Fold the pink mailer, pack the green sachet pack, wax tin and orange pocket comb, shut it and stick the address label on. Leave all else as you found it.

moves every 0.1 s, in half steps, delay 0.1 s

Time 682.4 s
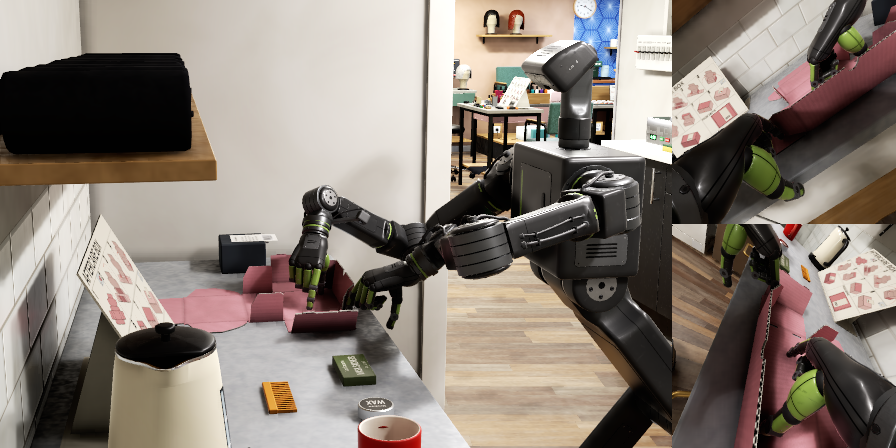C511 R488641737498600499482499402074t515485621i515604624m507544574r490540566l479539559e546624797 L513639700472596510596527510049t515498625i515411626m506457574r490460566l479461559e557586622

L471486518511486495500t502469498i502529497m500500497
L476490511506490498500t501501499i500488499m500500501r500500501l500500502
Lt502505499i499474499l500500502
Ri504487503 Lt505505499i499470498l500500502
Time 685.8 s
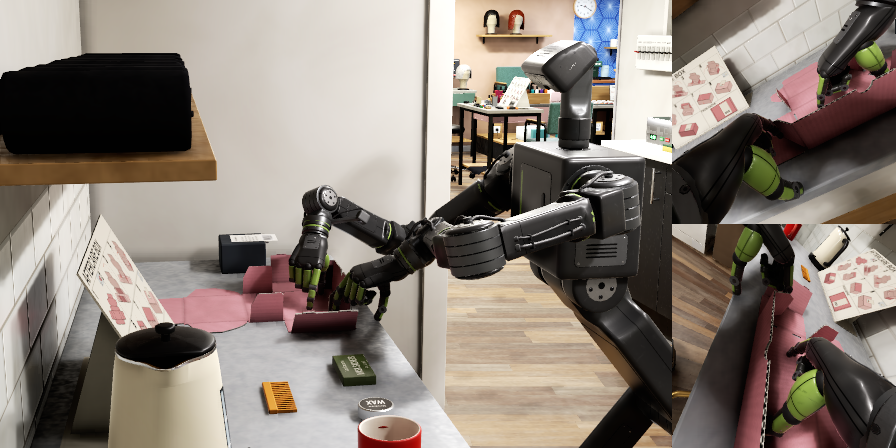C511 R488641737498600499482499402074t515485621i515604624m507544574r490540566l479539559e546624796 L509637703473595513595525518050t515498624i515408625m506457574r490460566l479461559e555587625

L488488511502492492500i500511500
L479478522501486484500t500494500i500510500
L478472527500484478500t500495500
L479470526499486477500t500495500
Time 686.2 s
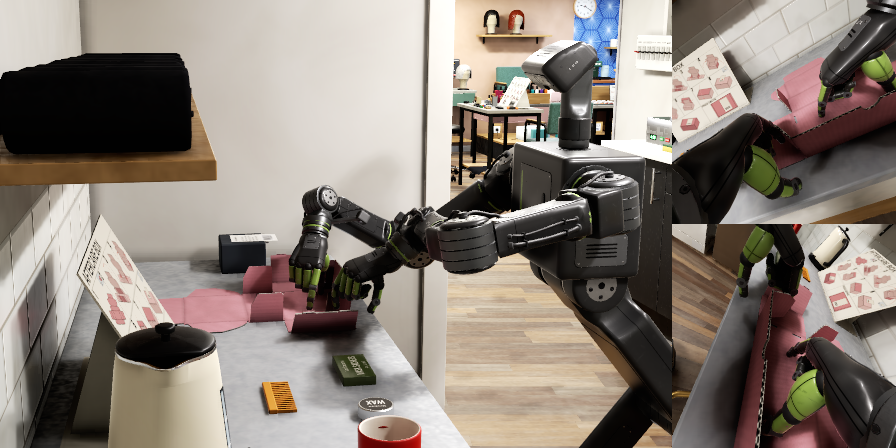C511 R488641737498600499482499402074t515485621i515604624m507544574r490540566l479539559e546624797 L507634705480597512595516526039t515492624i515419625m506457574r490460566l479461559e553585629

L483472524496486476500i500504500
L483478521493486478500t501489500i501512499m500500498r500499498l500500498e479474551
L485486520490490482500t500499500i500499500m500500501r500500501l500500501e482476548
L487492516491496487500i500494500m500500501r500500501l500500501
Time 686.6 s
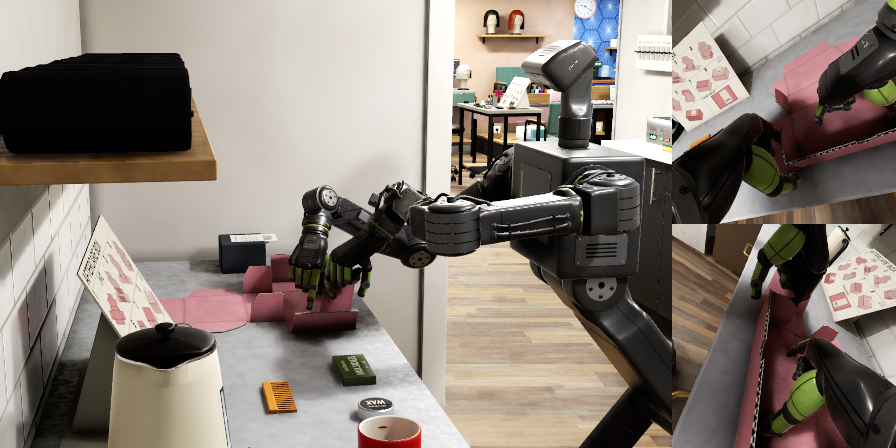C511 R488641737498600499482499402074t515485621i515604624m507544574r490540566l479539559e546624796 L503629711497600506593500536026t515483624i515426625m506457573r490460565l478461559e547579642

L492498510i500491500
Li500495500
hold
hold
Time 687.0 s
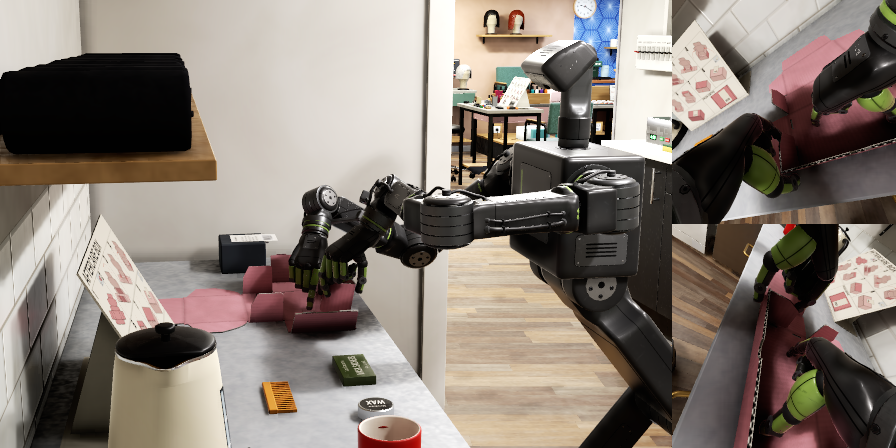C511 R488641737498600499482499402074t515485621i515604624m507544574r490540566l479539559e546624796 L502629712500600504593498536035t515487624i515417625m506457574r490460566l478461560e546579645

hold
L496500505496500498500t500497500i500501500
L492500513493500497500t500487500i500512500
L492500517
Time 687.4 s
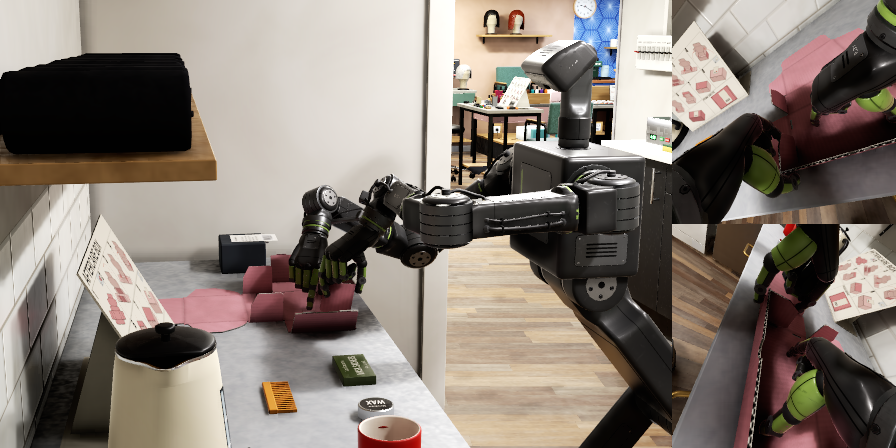C511 R488641737498600499482499402074t515485621i515604624m507544574r490540566l479539559e546624797 L502629713501600502593498537032t515485624i514418625m506457574r490460566l478461560e546578646

L495500518t501502500i501512500
L496500515t502501500i501510500
L497500517500500500500t502486497i502512497m500500499r500500498l501500499
L497500514t502471492i503522492m500500497r500500497l501500497
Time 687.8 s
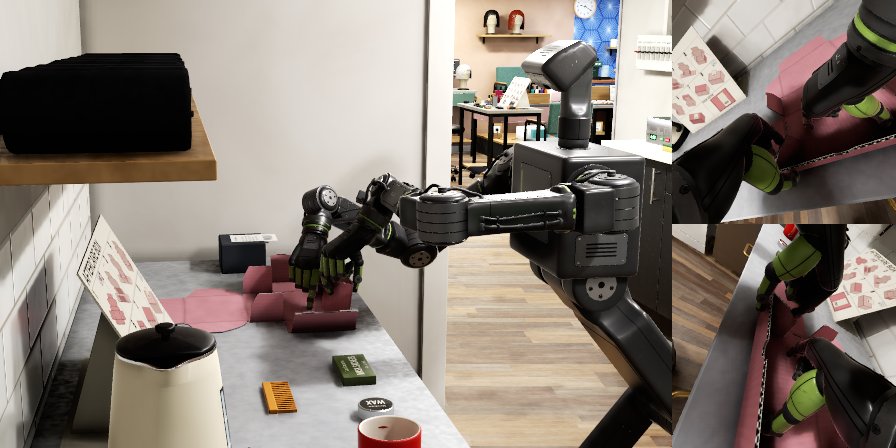C511 R488641737499600499482499402074t515485621i515604624m507544574r490540566l479539559e546624796 L501629716502600501593498537019t514479624i515433625m506457574r490460566l479461560e545578651

L499498513t503477494i503517494m500500497r500500497
L501498512m500500497r500500497l501500497
L498496511t506484495i501505499m500500497r500500497
L497498509t506482493i500506497m500500497r500500497l500500498
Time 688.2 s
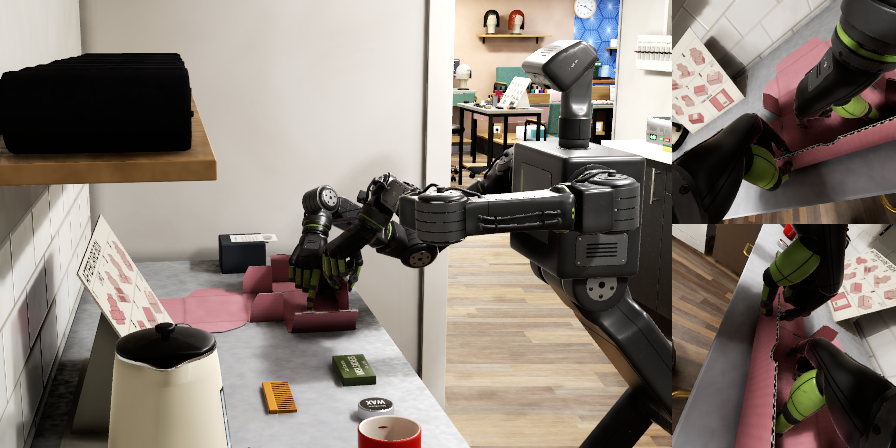C511 R488641737498600499482499402074t515485621i515604624m507544574r490540566l479539559e546624796 L502629719502600501593498537000t513465621i518447621m506457570r490460562l479461556e544579654

Lt507480491i501510495m500500497r500500497l500500498
L497500507t508480491i502512494m500500497l500500498
Lt508474490i503518493m500500497r500499497l500499498
Lt509476491i503517494m500500497l500499498
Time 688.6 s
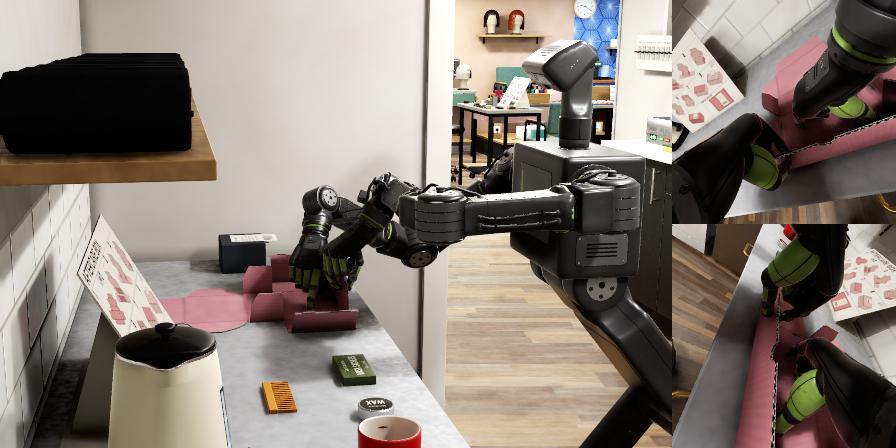C511 R488641737498600499482499402074t515485621i515604624m507544574r490540566l479539559e547624797 L502629719502600501593498537000t512463621i517447621m506457566r490460559l479461553e544579654

Lt509478492i502515494m500499498
Lt509484495i501509497m500499498r500499499l500499499
Lt509490497i500503499l500499499
Lt509494499i500498501m500499499r499499499
Lt508497499i499496501r499499499l500499499
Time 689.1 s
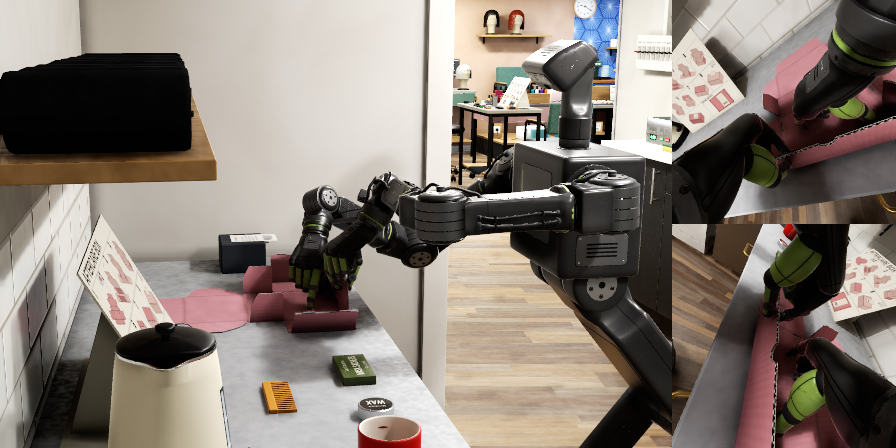C511 R488641737498600499482499402074t514485621i515604624m507544574r490540566l479539559e547624797 L502629719501600501593498537000t512464622i517446623m506456563r490459557l478459551e544578654

Lt504499500i499496501r499498499
Lt501501500i499496501m500500502r500499501l501500501
Lt500502501i499497501m500501503r500500502l501501502
L497500499m500501504r500501503l501502503
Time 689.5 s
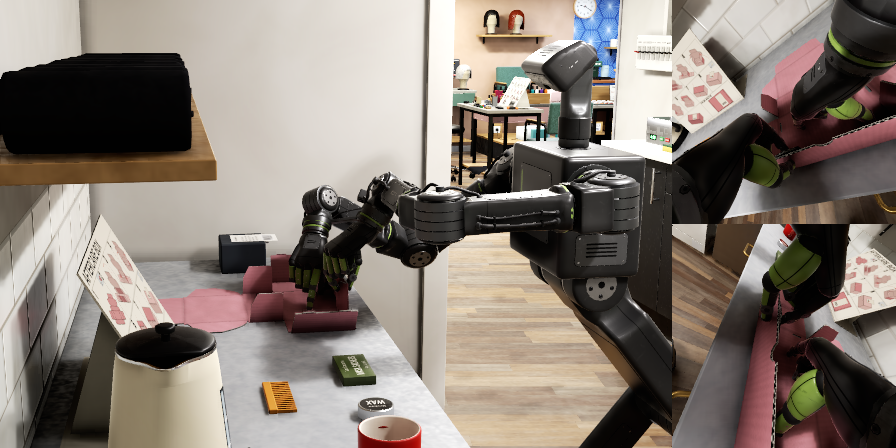C511 R488641737498600499482499402074t515485621i515604624m507544574r490540566l479539559e546624796 L502629720501600501593498537003t516466623i516441624m506455563r490457556l478458551e544579655

Lt500499500i500502500m500501504r500501503l500501503
Li500502500r500501503
L500500500i500501500m500500503l500500502
Lt500499500r500501502l501501502
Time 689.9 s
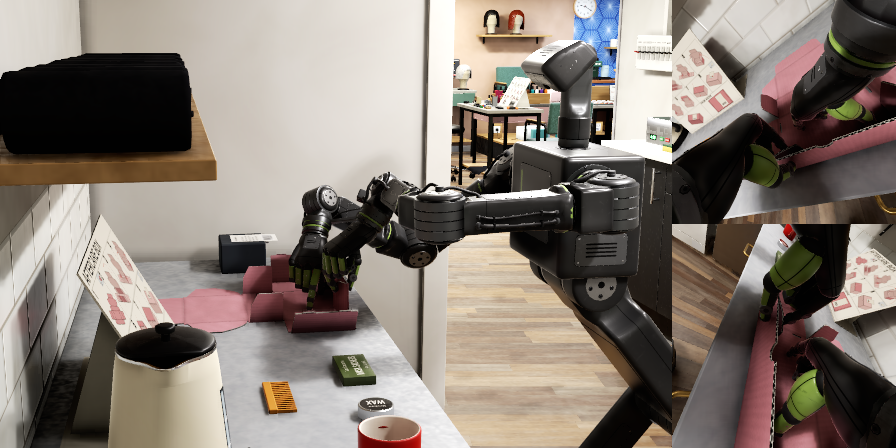C511 R488641737499600499482499402074t515485621i515604624m507544574r490540566l479539559e546624796 L501629720501600501593498537005t516468624i515439625m506457568r490459560l478460555e544579655

Lm500500502
Lm500500502r500500502
Ri503487504 Ll500500501
Lm500500502
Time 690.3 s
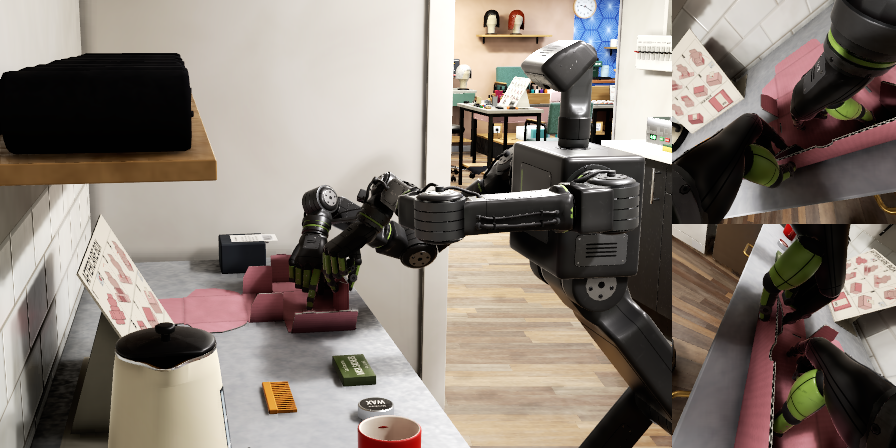C511 R488641737499600499482499402074t515485621i515604624m507544574r490540566l479539559e546624796 L501629720501600501593498537006t516468624i515439625m507457571r490459563l479461557e544579655

Li500500499r500500501l500500501
Lt500499500
Ri503488503
Lt500497500i500504500
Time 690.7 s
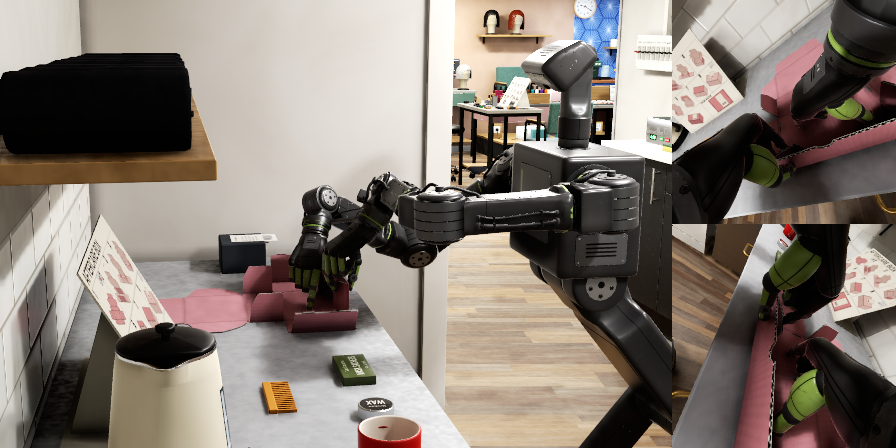C511 R488641737498600499482499402073t515485621i516604624m507544574r490540566l479539559e546624796 L501629720501600501593498537006t515469624i515438625m507457572r490459564l478461558e544579655

Lt500496499m500500498r500500499l501500499
Lm500500497r500500498l501500498
Lt500496499l500499498
Li500502499m500500498r500500498
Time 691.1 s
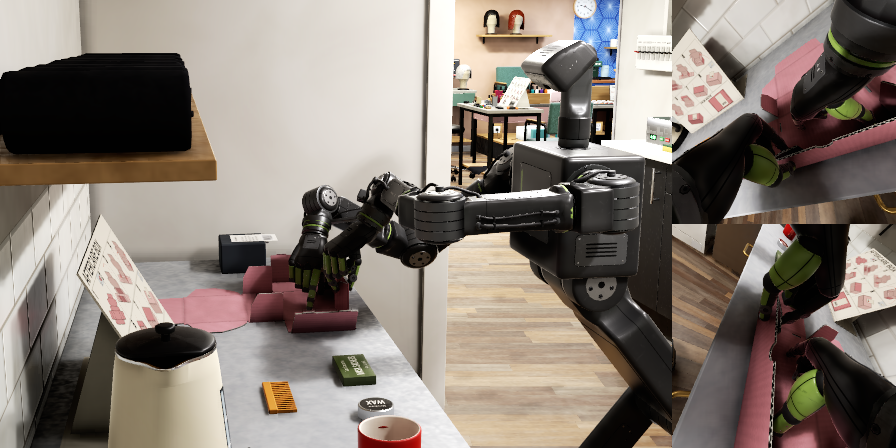C511 R488641737498600499482499402073t515485621i516604624m507544574r490540566l479539559e546624796 L501629720501600501593498537004t515468624i516441625m507456570r490459562l479461556e544579655

hold
Li500501500
Ri502488503 Lt500497499i500500501
Lt500498499i500499500m500500501r500500501
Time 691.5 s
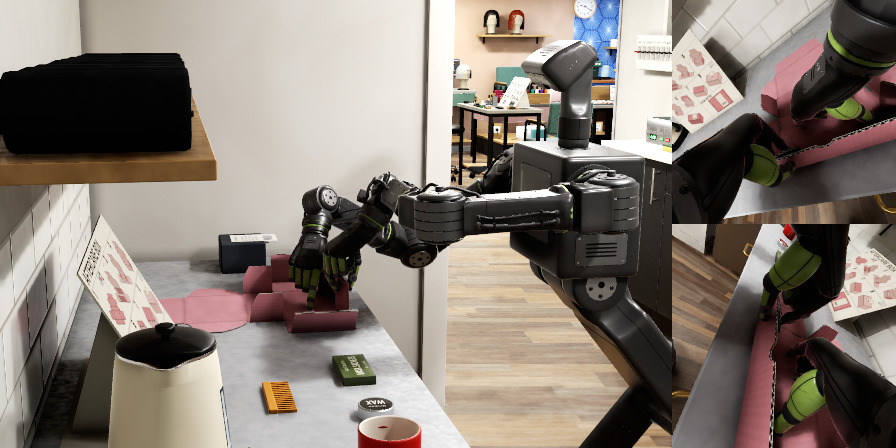C511 R488641737498600499482499402073t515485621i516604624m507544574r490540566l479539559e546624796 L501629720501600501593498537003t515467624i516441625m507456569r490459561l478460555e544579655

Lt500499500m500500502l501501501
Lr500500502
Lm499500502l500501502
Lr500500502
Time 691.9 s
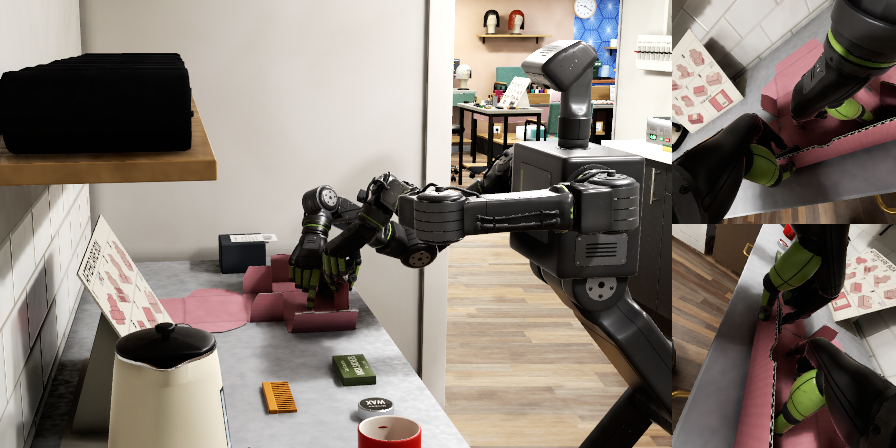C511 R488641737498600499482499402073t515485621i515604624m507544574r490540566l479539559e546624796 L501629720501600501593498537005t515468624i516439625m506456571r490459563l478461557e544579655

Ll500500501
Lm500500501
Lt500499500
hold
Ll500500501
Lm500500501r500500501
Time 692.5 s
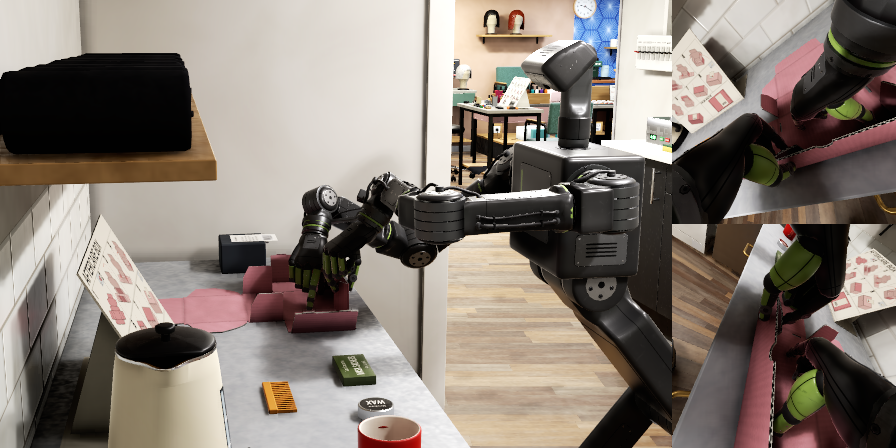C511 R488641737498600499482499402073t515485621i515604624m507544574r490540566l479539559e546624796 L501629720501600501593498537005t515468625i516439625m506456572r490459564l478461558e544579655

hold
Lt500499500i500500501
Lt500499500i500501500m500500499r500500499
Lt500502500i500498500l500500499
Lt500504500i500496499
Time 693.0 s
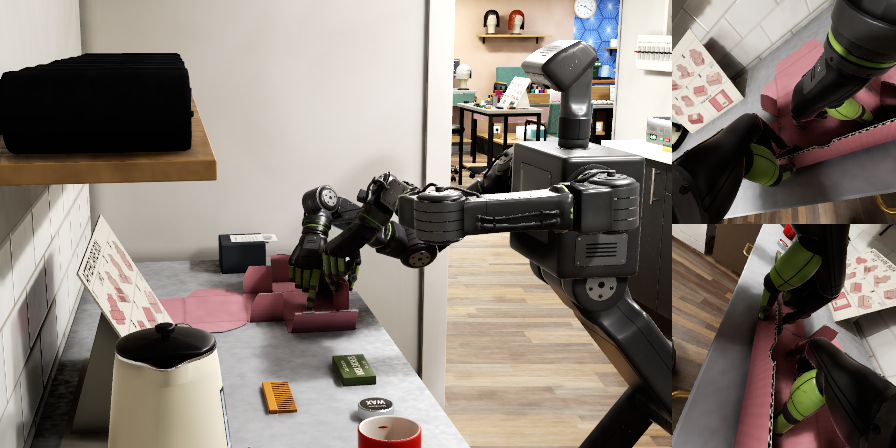C511 R488641737498600499482499402073t515485621i515604624m507544574r490540566l479539559e546624796 L501629720501600501593498537006t515469625i516439626m506457572r490459564l478461559e544579655

Lt500510500i500490500m500500501
Lt501523499i500476500r500500501l501500501
Lt501534498i500462498r500500502
Ri502488503 Lt500532498i500466497m500500501
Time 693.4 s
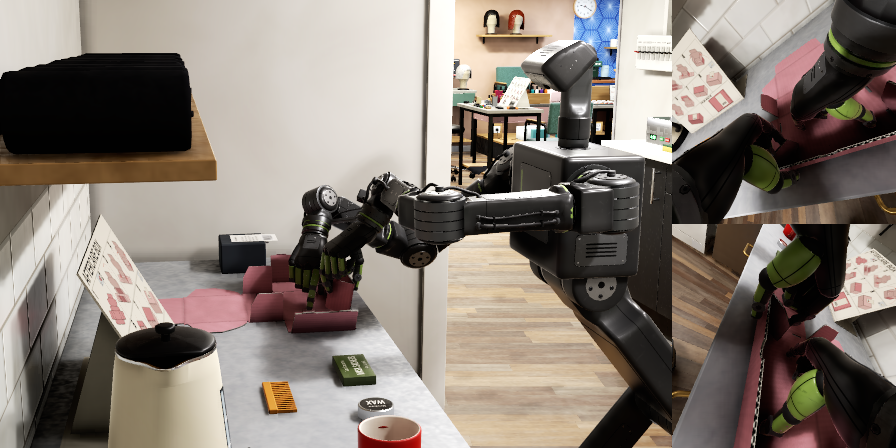C511 R488641737499600499482499402073t515485621i515604624m507544574r490540566l479539559e546624796 L501629720501600501593498537044t516493625i515411626m506456573r490459565l479461559e544579655

Li500482498l500500501
hold
Li500501501
hold
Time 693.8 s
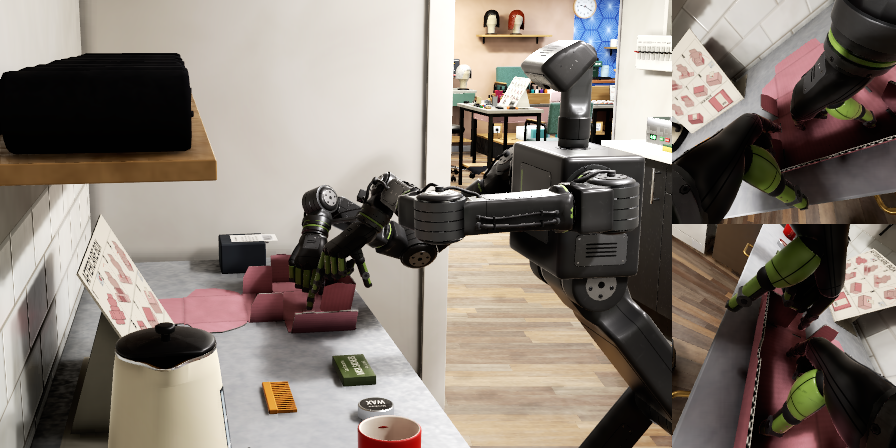C511 R488641737499600499482499402073t515485621i515604624m507544574r490540566l479539559e546624796 L501629720501600501593498537072t515513623i515394624m506457574r490459566l479461560e544579655

Ri501488503 L500488500
L500462500
L497446495500504500500
Re508510502 L492448488500516500500e503466479
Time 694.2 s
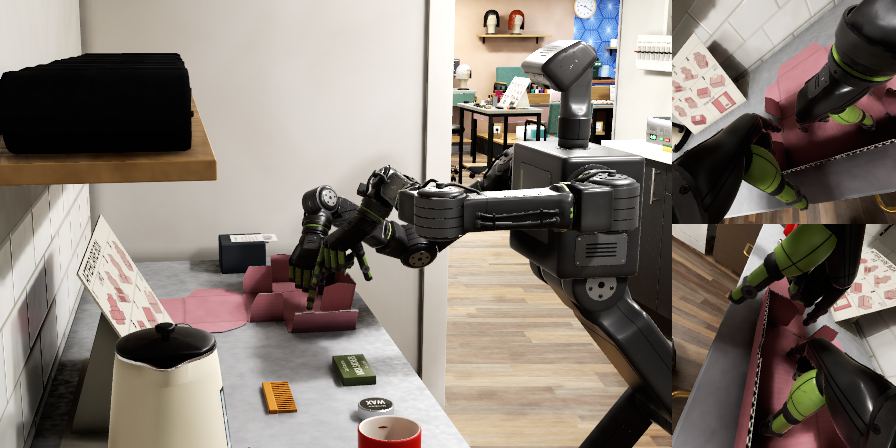C511 R488641737499600499482499402073t515485621i515604624m507544574r490540566l479539559e546624796 L501622720501600501593498536072t515513623i516394624m506457574r490459566l479461560e544575654

L486464483500526500500e507472464
L483480478500532500500
Ri502488503 L481490476500534500500
L481492476500534500500
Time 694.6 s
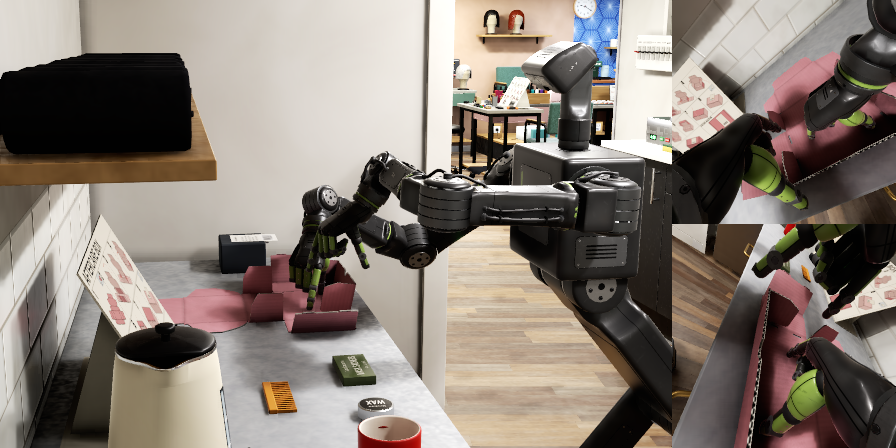C511 R488641737499600499482499402073t515485621i515604624m507544574r490540566l479539559e546625797 L498617716501600500599499517072t515513623i516394624m506457574r490459566l479461560e546572648

L481496476500536500500
L481496476501536502500
L481496476501536502500
Ri503488503 L483496478500536500500
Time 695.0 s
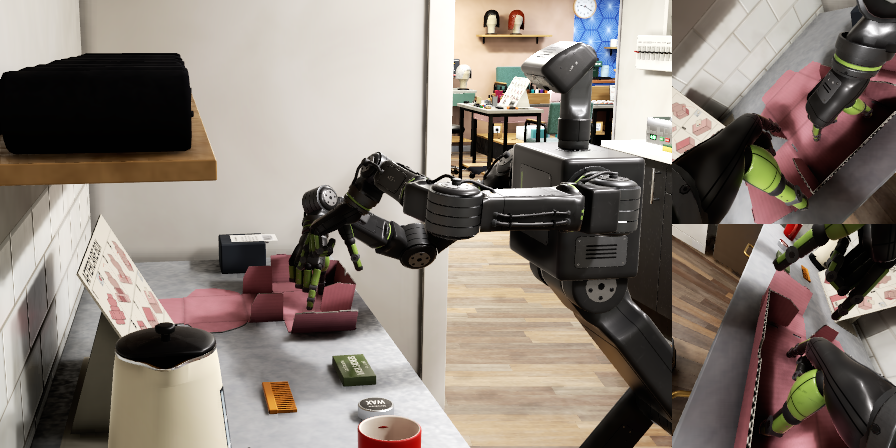C511 R488641737499600499482499402073t515485621i515604624m507544574r490540566l479539559e546625797 L494616711501600500599499486072t515513623i516394624m506457574r490459566l479461560e549573637

L481494476500534500500
L481494476502534499500e515498468
L481496476502536499500
L481494476501536502500
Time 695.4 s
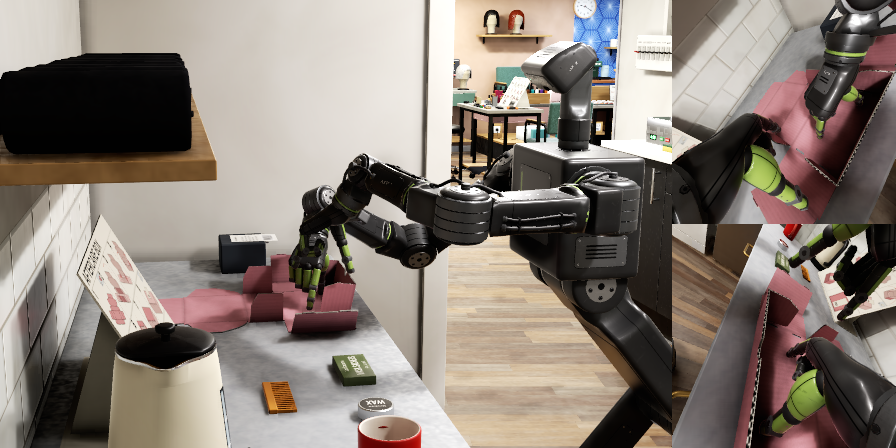C511 R488641737498600499482499402073t515485621i515604624m507544574r490540566l479539559e546625797 L490615705501600500592499460072t515513623i516394624m506457574r490459566l479461560e552574631

L481494476501536502500
L481496476500536500500
L481496476500536500500
L483494478498534501500
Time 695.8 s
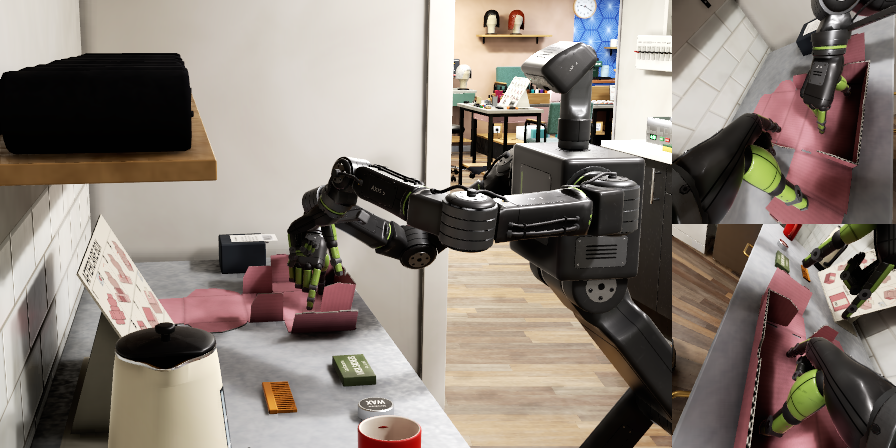C511 R488641737498600499482499402073t515485621i515604624m507544574r490540566l479539559e546625797 L486614700501600500577499437072t515513623i516394624m506457574r490459566l479461560e553576628

L481494479499534503500
L481496479501536502500
L481496476500536500500
L481494476500536500500
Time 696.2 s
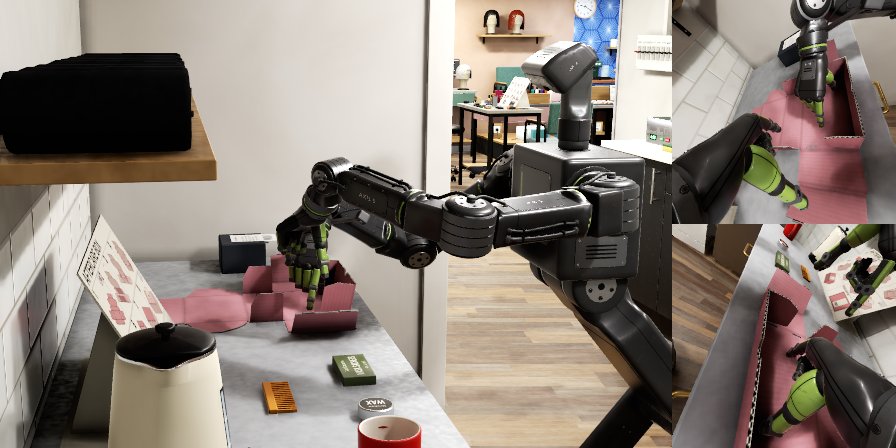C511 R488641737498600499482499402073t515485621i515604624m507544574r490540566l479539559e546625797 L483613696500600500561500420072t515513623i516394624m506457574r490459566l479461560e553578629

L485496481500530500500
hold
L499500498
hold
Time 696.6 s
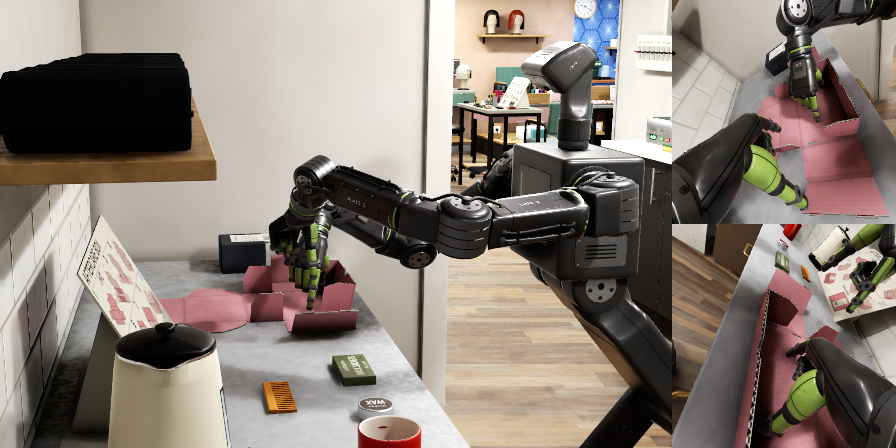C511 R488641737499600499482499402073t515485621i516604624m507544574r490540566l479539559e546625797 L480612693500600500546500411072t515513623i516394624m506457574r490459566l479461560e551579632

hold
Ri502488503
hold
hold
hold
hold
hold
hold
hold
hold
hold
hold
Ri501488503
hold
hold
hold
hold
hold
hold
Ri502488503
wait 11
Ri503488503
hold
hold
hold
hold
hold
hold
hold
hold
Rt498507502
hold
Ri502488503
hold
hold
hold
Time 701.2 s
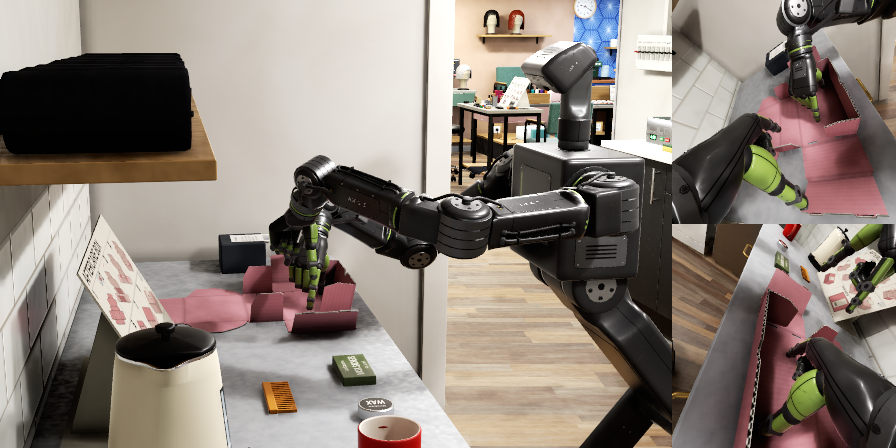C511 R488641737498600499482499402073t515485622i515603624m507544574r490540566l479539559e546625797 L480612693500600500547500412072t515513623i516394624m506457574r490459566l479461560e551579632

hold
hold
hold
Rt498507501
hold
hold
hold
hold
Rt498508502
Rt498507501
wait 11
Lm500500501
Li501500500m500499510r500501504
Li503500500m499492529r499501522l502504510
Li505500500m498465545r497477548l500493535
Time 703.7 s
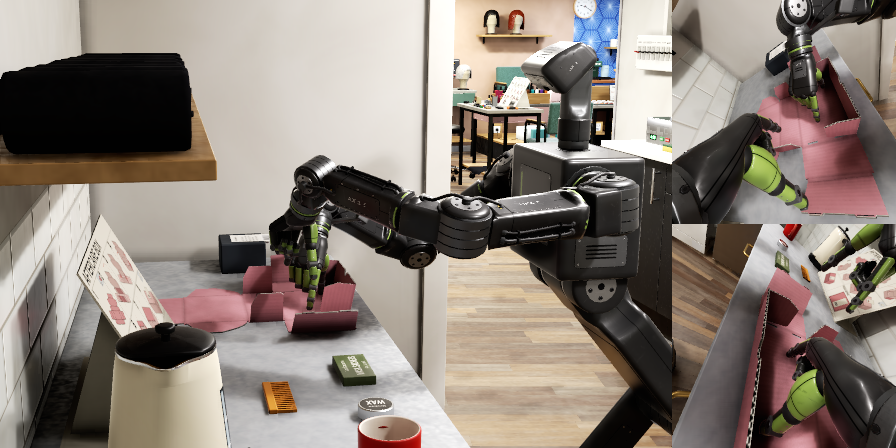C511 R488641737499600499482499402073t515485621i515604624m507544574r490540566l479539559e546625797 L480612693500600500547500412072t515513623i516394624m506457577r490460567l479461560e551579632

Lm499446537r497447550l495462547
Lm499453518r498437528l491434528
Ri501488503 Lm499472503r500462506l494449507
Lm500487500r501483498l498474494
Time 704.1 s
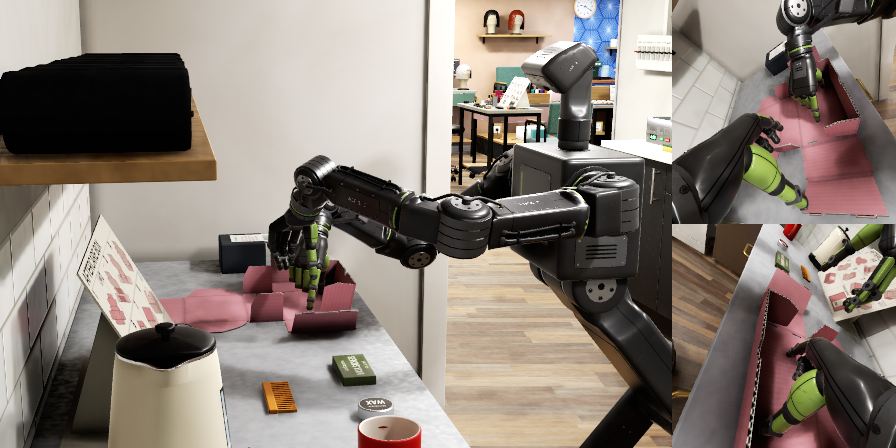C511 R488641737499600499482499402073t515485621i515604624m507544574r490540566l479539559e546625797 L480612693500600500547500412096t515513623i521394624m504403625r487404624l473412608e551579632

Li500500501m500494500r500493499l500491496
Lr500495499l500495497
L498500501500502500500t500493502i500511502m500508500r500506499l500507503
Ri502488503 L492504506501506504500t500488501i500516501m500512500r500511500l500510505
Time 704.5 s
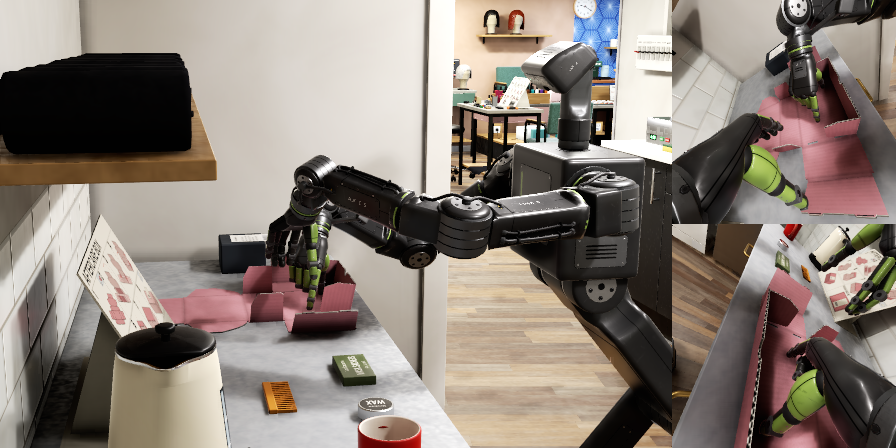C511 R488641737499600499482499402073t515485621i515604624m507544574r490540566l479539559e546625797 L480612693500600500547500412096t515513623i521394624m504394625r487394622l472398603e551579632

L485508510500510507500t500486501i500514500m500512500r500512500l500511504
L483508514498512508500t500489500i500511500m500512500r500512500l500512501
L483508514498512508500t500489500i500513500m500512500r500512500l500513501e490498521
L482508512498510508500t500488500i500512500m500512500r500512500l500512500e490498521
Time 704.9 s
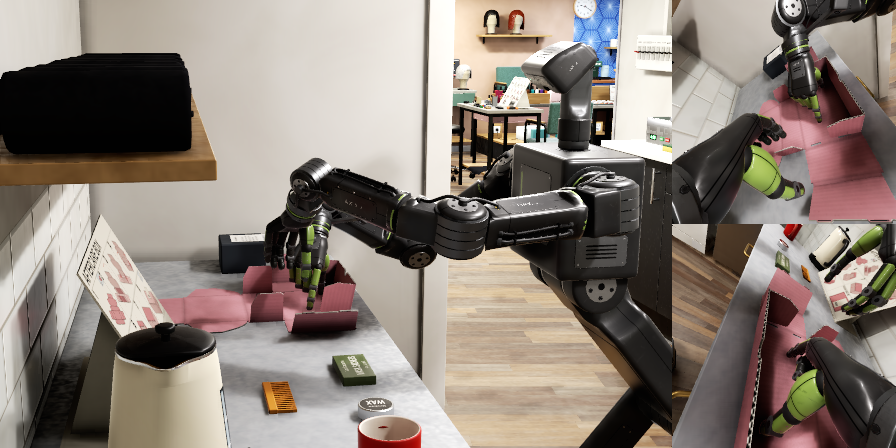C511 R488641737499600499482499402073t515485621i515604624m507544574r490540566l479539559e546625797 L478614695496600500541502409072t515498625i521412625m504409625r488409622l473414609e550579635

Rt499507501 L482508512498510508500t500489500i500511500m500512500r500512500l500505500e492500520
L485512513498512508500t500490500i500505500m500511500r500511500l500503500
Ri502488503 L483508511498512508500t500491500i500504500m500505500r500505500
L482508512498510508500t500497500m500503500r500503500
